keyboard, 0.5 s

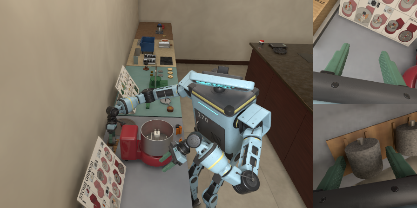R -292 1157 1262, -3 93 -37, -6 -37 -93, 72. L 55 914 816, -70 70 -15, -21 0 98, 54. Base. Camera 1197, 1 56 83, 100 -2 0

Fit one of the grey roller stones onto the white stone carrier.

R> f1 s1 x35
